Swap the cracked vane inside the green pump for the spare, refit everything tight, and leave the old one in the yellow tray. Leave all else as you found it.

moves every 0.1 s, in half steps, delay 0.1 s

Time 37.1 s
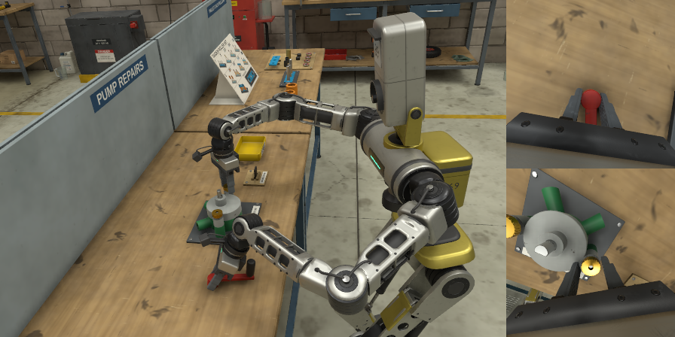C531 R464696550500600500459500591039e515649600 L454716466447585500505503600031e536678417

R500500500500612500500
R500500500500612500500
R500500500500612500500
R500500500500610500500
R500500500500610500500
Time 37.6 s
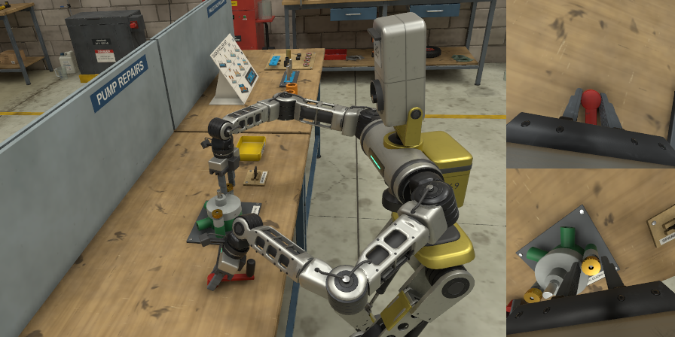C531 R464696550500600500558500581039e515648600 L454716466447585500505503600031e536678417

R500500500500612500500e502492502
R500500500500612500500
R500500500500612500500
R500500500500612500500
R500500500500604500500
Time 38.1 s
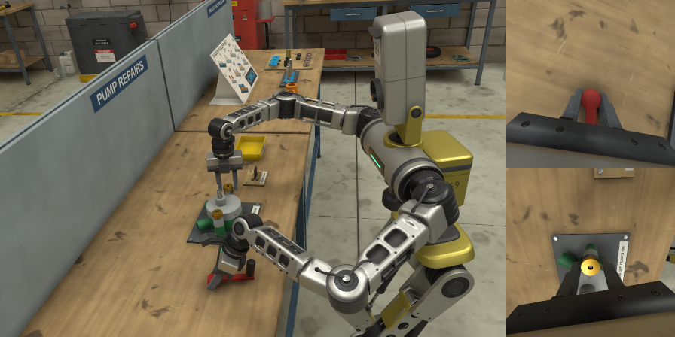C531 R464696550500600500598500481039e515647600 L454716466447585500505503600031e536678417

R500500500500566500500
hold
hold
R500500500500500500461
hold
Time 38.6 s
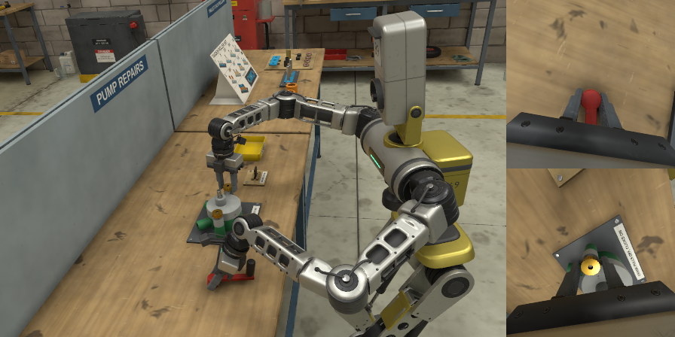C531 R464696550500600500588500453031e515647600 L454716466447585500505503600031e536678417

hold
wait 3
R500500500500454500500
R500500500500408500500
R500500500500390500500
R500500500500388500500
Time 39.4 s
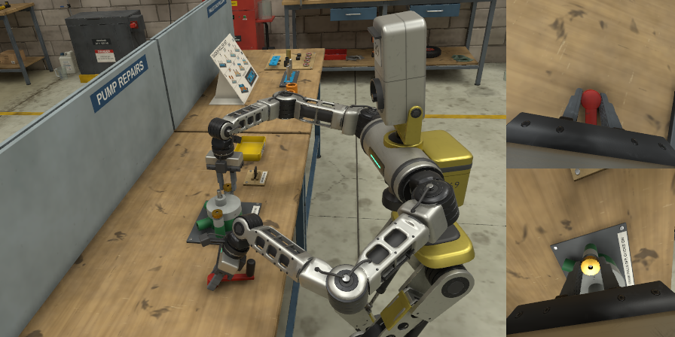C531 R464696550500600500599500484031e515647600 L454716466447585500505503600031e536678417

R500500500500388500500
R500500500500388500500e500498500
R500500500500388500500
R500500500500388500500
R498500500500388500500
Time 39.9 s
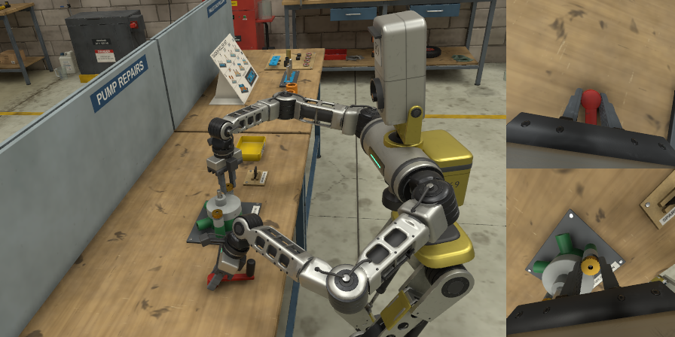C531 R464696550500600500555500583031e515648600 L454716466447585500505503600031e536678417

R498500500500388500500
R498500500500388500500
R498500500500388500500
R498500500500388500500
R498500498500388502500
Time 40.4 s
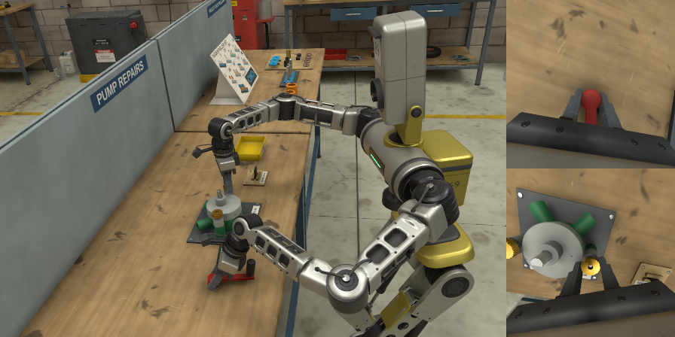C531 R464696550500600500456500590031e515649600 L454716466447585500505503600031e536678417

R498500498500388502500
R498500498500388500500
R500500498500388500500
R500500498500388500500e502494500
R500500498500388500500
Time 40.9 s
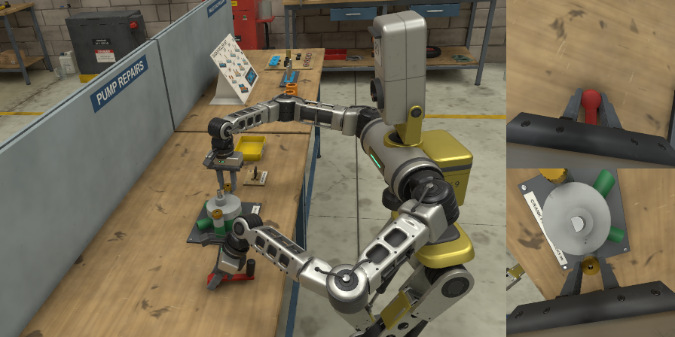C531 R464696550500600500400500508031e515649600 L454716466447585500505503600031e536678417

R500500498500388500500
R500500498500388500500
R500500498500388500500
R500500498500388500500
R500500498498388500500
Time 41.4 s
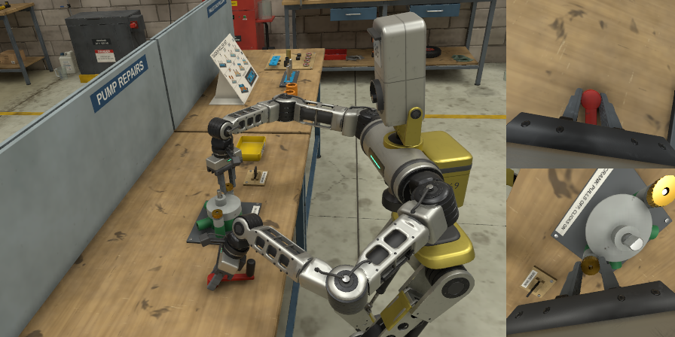C531 R464696550500600500435500424031e515650600 L454716466447585500505503600031e536678417

R500500498500388500500
R502500498500388500500
R502500498500388500500
R502500500500396500510
R500500500500434500508
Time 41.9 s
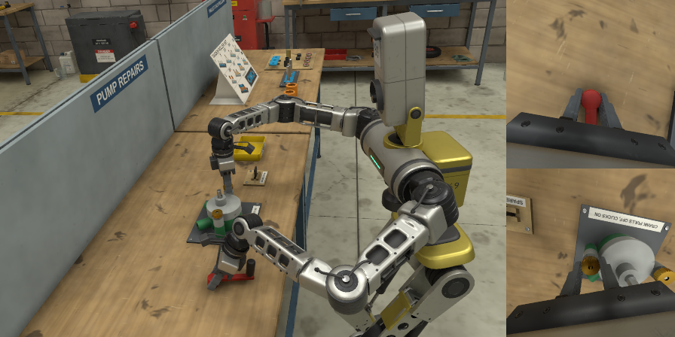C531 R464696550500600500541500409031e514651600 L454716466447585500505503600031e536678417

R500500500500476500500
hold
R500500500500508500500
R500500500500546500500
R500500500500586500500e502492502
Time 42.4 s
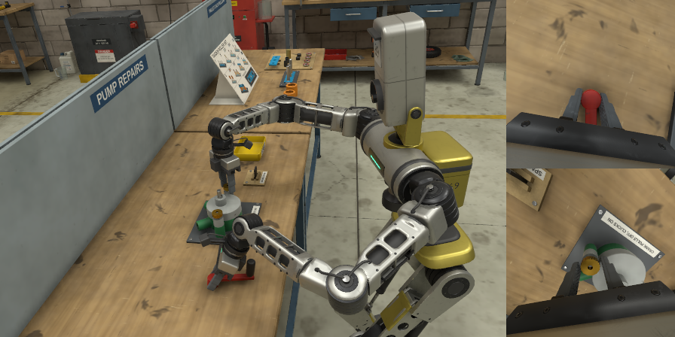C531 R464696550500600500553500415039e514651600 L454716466447585500505503600031e536678417

R500500500500604500500
R500498500500608500500
R500500500500608500500
R500500500500608500500
R500500500500608500500
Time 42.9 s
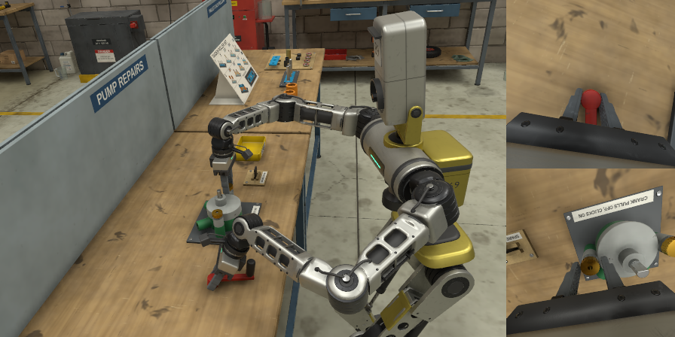C531 R464696550500600500461500408039e514650600 L454716466447585500505503600031e536678417

R500500500500608500500
R500500500500608500500
R500500502500608500500
R500502500500608500500e502490500
R500502500500608500500
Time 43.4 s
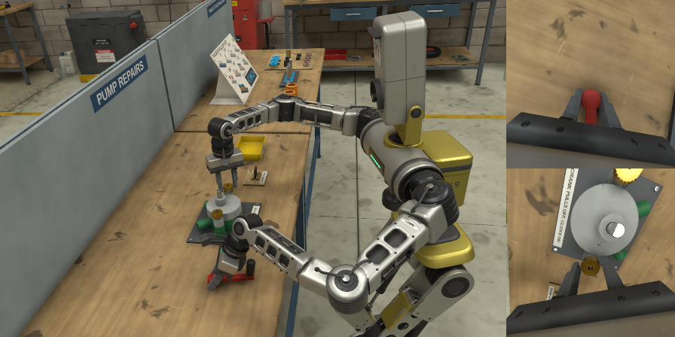C531 R464696550500600500401500484039e515649600 L454716466447585500505503600031e536678417

R500498500500608500500
R500498500500608500500
R500500500500608502500
R500500500500606502500
R500500500500606500500
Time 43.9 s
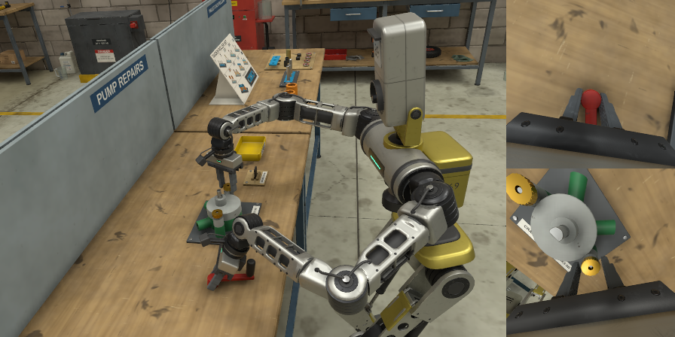C531 R464696550500600500434500575039e515648600 L454716466447585500505503600031e536678417

R500500500500608500500
R500500500500608500500
R500500500500608500500
R500500500500608500500
R500500500500608500500
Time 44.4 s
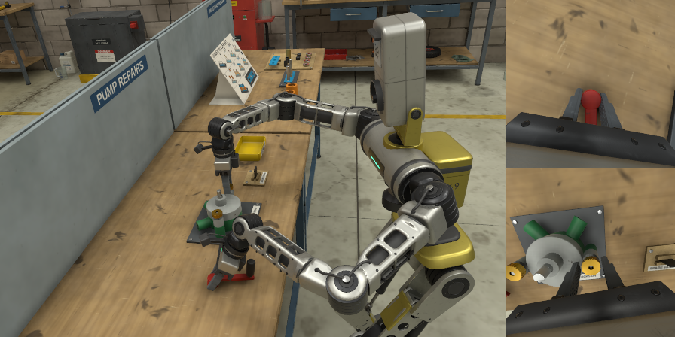C531 R464696550500600500527500596039e515648600 L454716466447585500505503600031e536678417

R500500500500608500500
R500500500500608500500
R500500500500608500500e502492502
R500500500500608500500
R500500500500608500500
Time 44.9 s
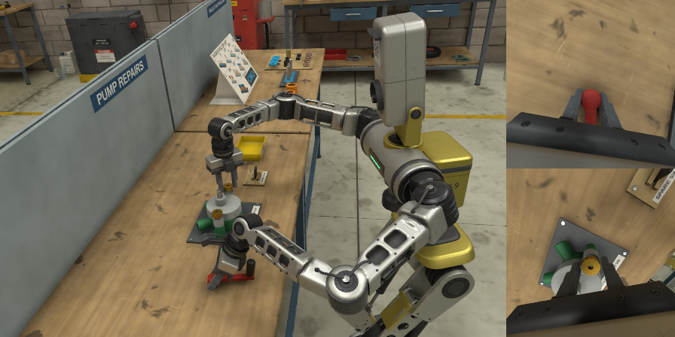C531 R464696550500600500592500538039e515647600 L454716466447585500505503600031e536678417

R500502500500600500500
R500500500500564500500
hold
hold
R500500500500500500461
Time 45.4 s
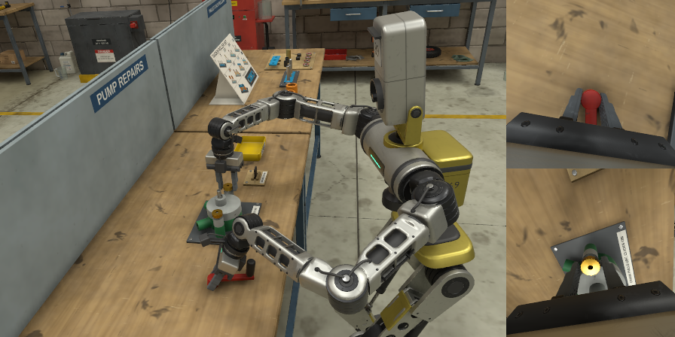C531 R464696550500600500596500471039e515647600 L454716466447585500505503600031e536678417

hold
hold
hold
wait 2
R500498500500454500500
R500496500500408500500
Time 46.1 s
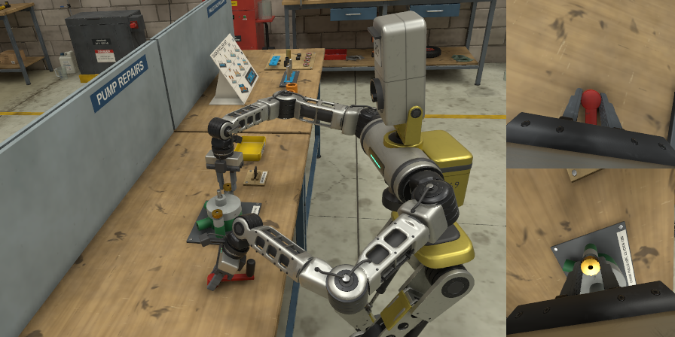C531 R464696550500600500597500474031e515647600 L454716466447585500505503600031e536678417

R500496500500390500500
R500494500500390500500
R500492500500390500500
R500492500500390500500
R500492500500390500500
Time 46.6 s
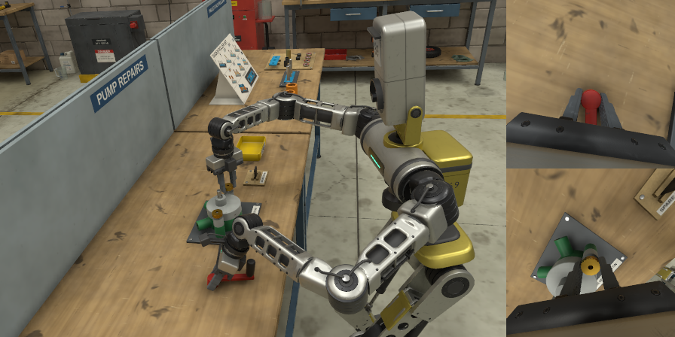C531 R464696550500600500573500568031e515648600 L454716466447585500505503600031e536678417

R500492500500390500500e500492498
R500492500500388500500
R498492500500388500500
R498492500500390500500
R498492500500390500500
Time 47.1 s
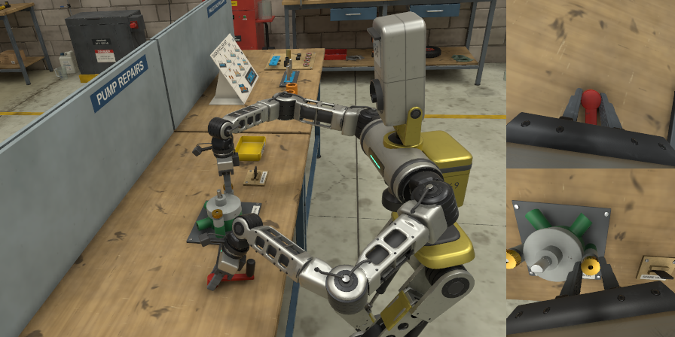C531 R464696550500600500469500595031e515648600 L454716466447585500505503600031e536678417

R498492498500390500500
R498492498500390502500
R500492498498388502500
R500492498498388500500
R500492498500390500500
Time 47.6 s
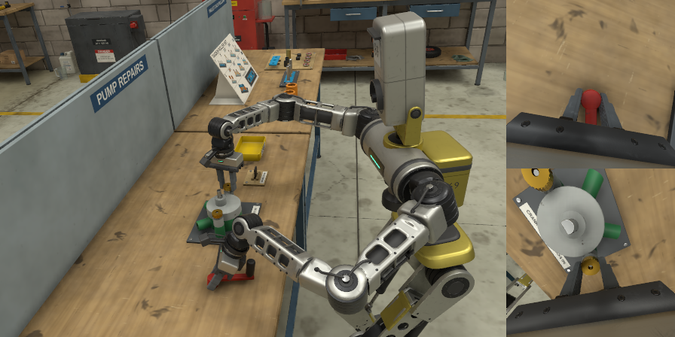C531 R464696550500600500403500523031e515650600 L454716466447585500505503600031e536678417

R500492498500390500500
R500492498500388500500
R500502500500396500500
R500502500500436500500e500496500
R500502500500476498500
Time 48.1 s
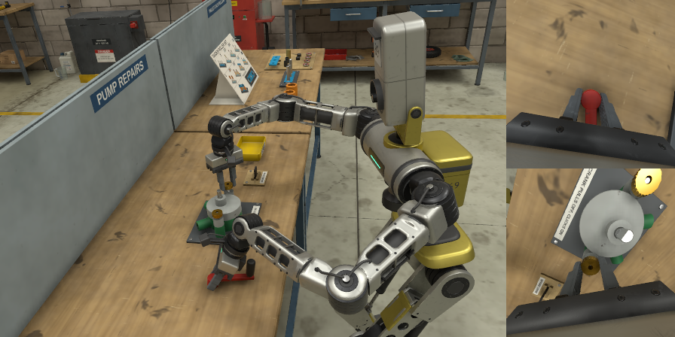C531 R464695550499600500421500439031e515649600 L454716466447585500505503600031e536678417

hold
R500500500500500500500
R500498500
R500486500500502500500
R502474498500504500500
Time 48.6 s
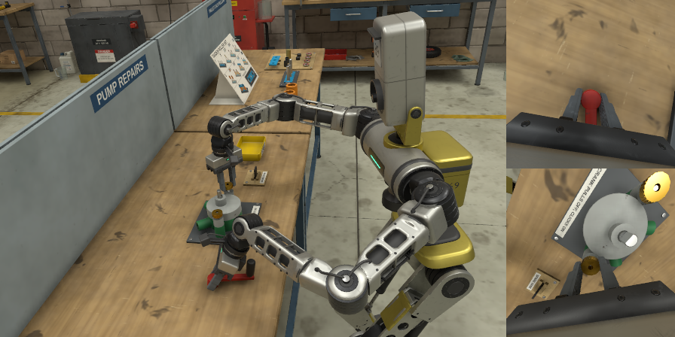C531 R464694550500600500422500437031e515649600 L454716466447585500505503600031e536678417

R510472497500510500500
R521476493500518500500
R531486490500526500500
R539494485500532500500
R551504482500536500500
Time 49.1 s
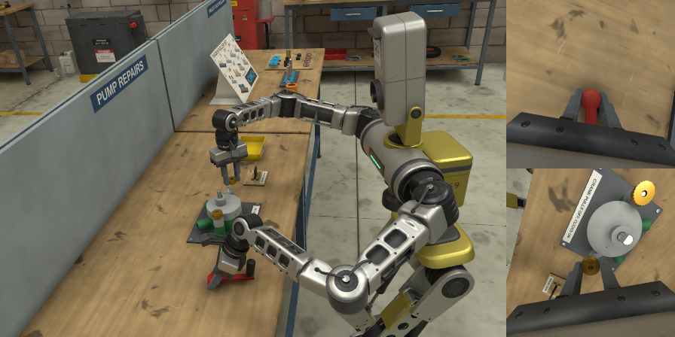C531 R469689548500600500413500450031e515647601 L454716466447585500505503600031e536678417

R560510478500536500500
R564514477500538498500
R564516477498538498500
R560520478498538500500
R553526482500538500500
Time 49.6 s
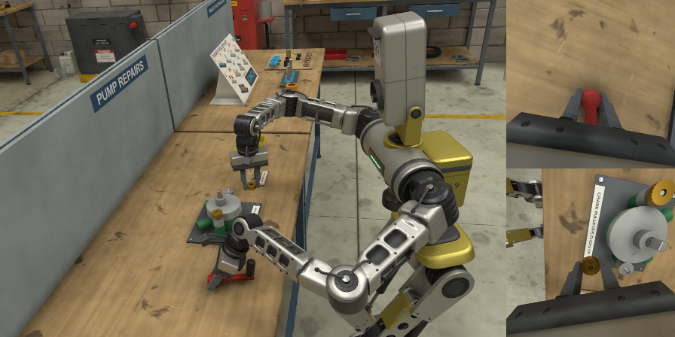C531 R485692542500600500402500483031e517648605 L454716466447585500505503600031e536678417

R545534483500538498500
R537540487500538498500
R529544490500538500500e500512502
R523548492500538500500e500512502
R516550495500534500500
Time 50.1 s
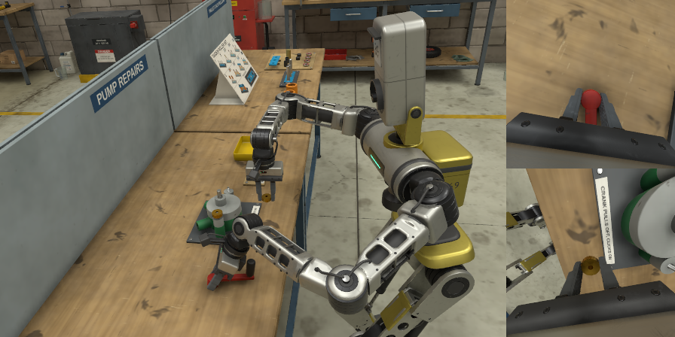C531 R496704538500600500402500522031e518651606 L454716466447585500505503600031e536678417

R510548497500530500500
R504540498500524500500
R502534498500518500500
R500530498500510500500
R500524500
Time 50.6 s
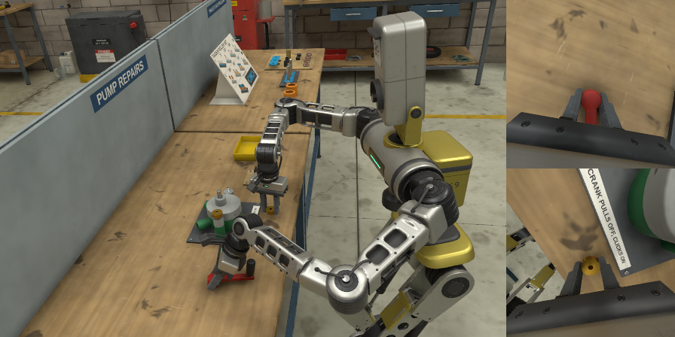C531 R497714537500600500408500540031e517655606 L454716466447585500505503600031e536678417

R500514500
hold
hold
R500500500500500500516
hold
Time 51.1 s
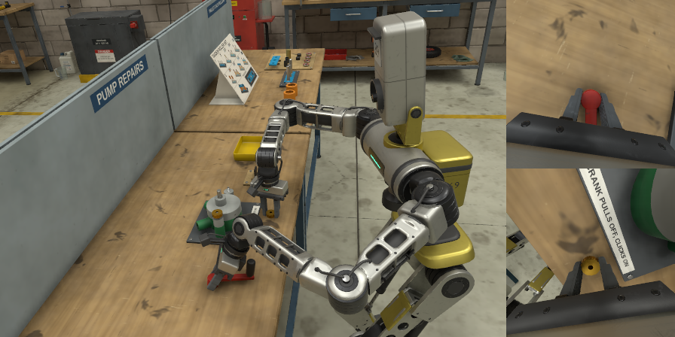C531 R497717537500600500409500541034e517657606 L454716466447585500505503600031e536678417

hold
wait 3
R500482500500502500500
R500466500500504500500
R498458500500512500500
R498456500500522500500
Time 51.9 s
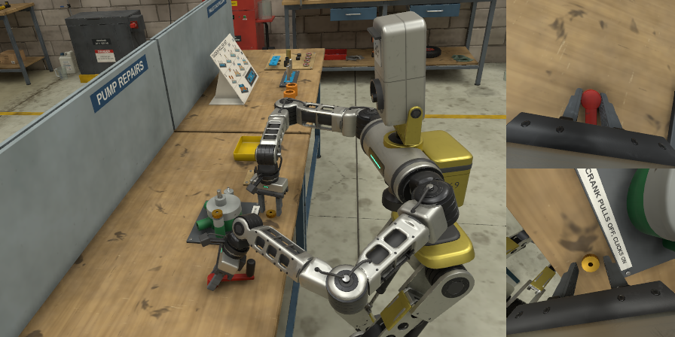C531 R497712537500600500410500543047e517655606 L454716466447585500505503600031e536678417

R494454498500530500500
R492452495500534500500
R486452493500534500500
R483454491500534500500
R481458489500536500500
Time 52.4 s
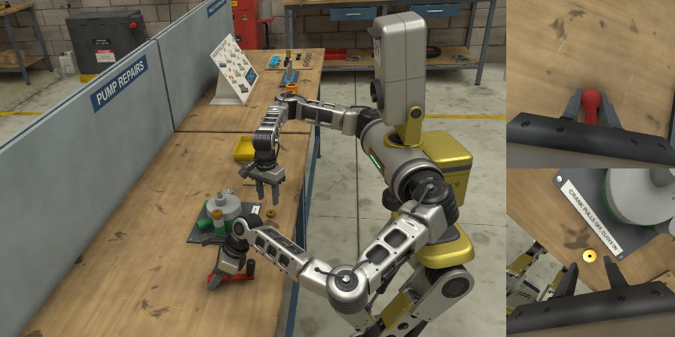C531 R495699536500600500426500567047e517649604 L454716466447585500505503600031e536678417

R477462486500536500500
R473466484500534500500e492476475
R469470484500534500500e492474473
R465474481500536500500e490480469
R459478479500536500500
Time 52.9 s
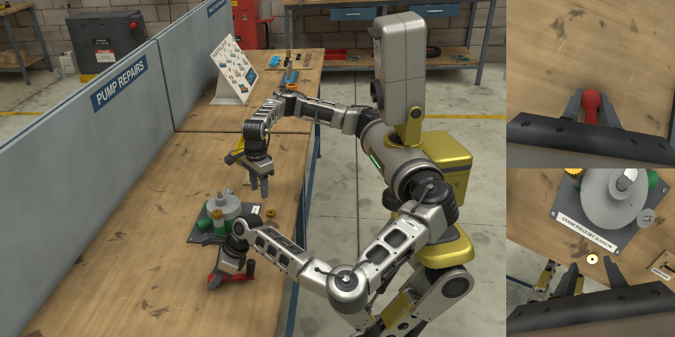C531 R489690532500600500449500586047e515644599 L454716466447585500505503600031e536678417

R456482477500534500500
R454484475500534500500
R450488472500534502500
R448490470500536502500
R448492470500536500500
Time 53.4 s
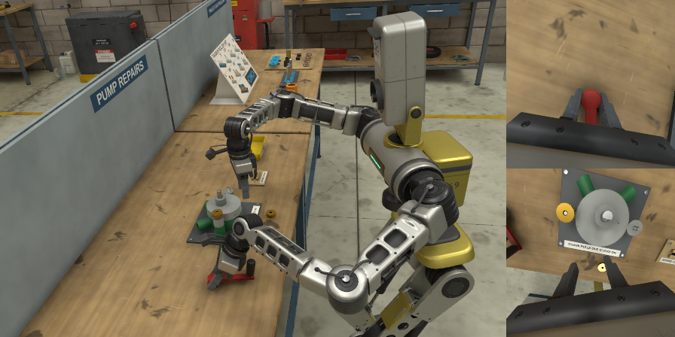C531 R475685525500600500483500599047e511641585 L454716466447585500505503600031e536678417

R448492470500534500500
R450492472500532502500
R452490474500532502500
R459492479500526502500
R467494484500520502500
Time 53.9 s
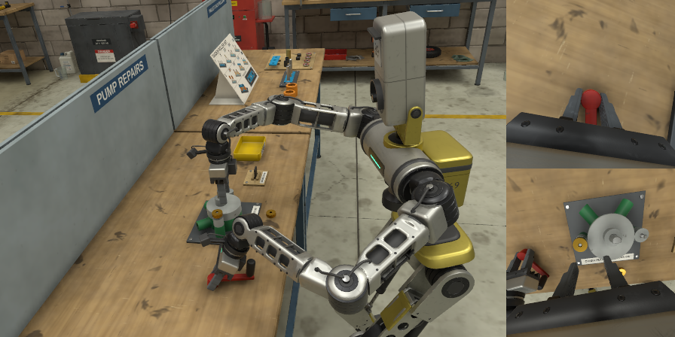C531 R462683518500600500515500599047e509640569 L454716466447585500505503600031e536678417

R477496488500516500500
R485498491500510500500
R492500495
R496500500500502502500
hold
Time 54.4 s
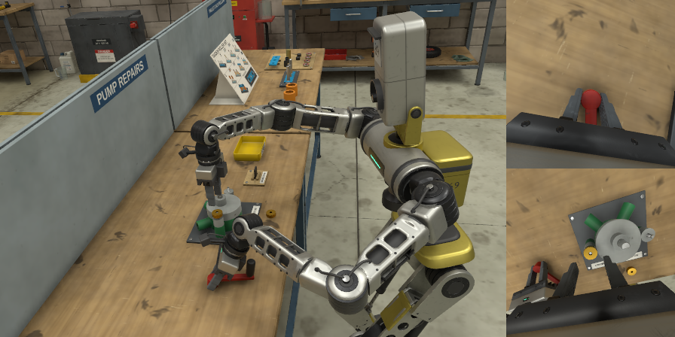C531 R457682515500600500524500597047e509640563 L454716466447585500505503600031e536678417

hold
R500518500500500500497
R500538500
R498552500
R498554500
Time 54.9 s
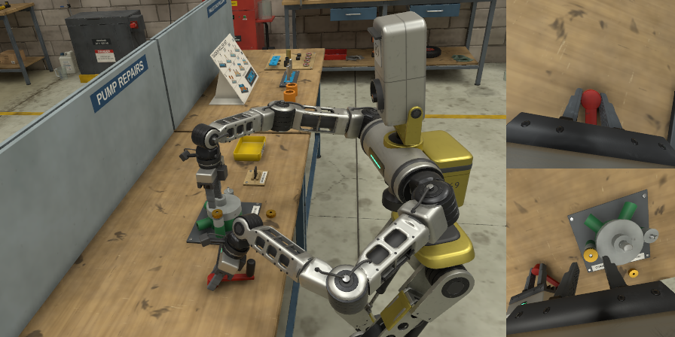C531 R457686515500600500525500597044e509642564 L454716466447585500505503600031e536678417

R500550500
R500538500
R500520500
hold
hold
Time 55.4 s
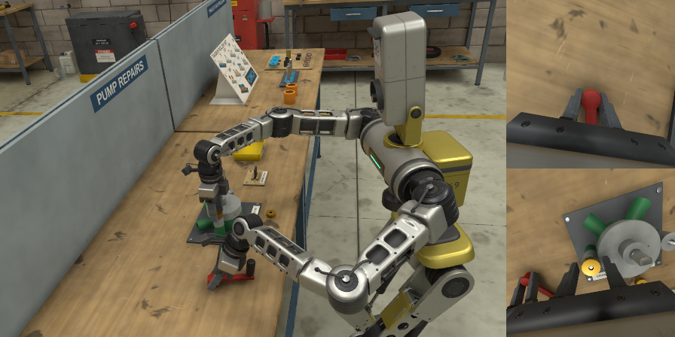C531 R457697515500600500525500597044e508647566 L454716466447585500505503600031e536678417

R500500500500500500460
R500500500500500500460
R500500500500500500469
hold
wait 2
R500500500500454500500
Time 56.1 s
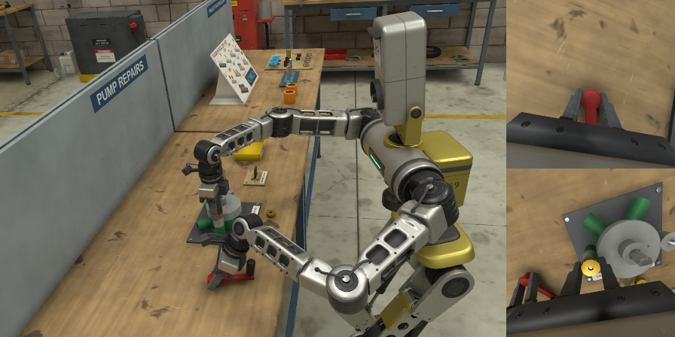C531 R457697515500600500525500597031e508647566 L454716466447585500505503600031e536678417

R500500500500410500500
R500500500500394500500
R500500500500394500500
R500500500500392500500
R500500502500392500500
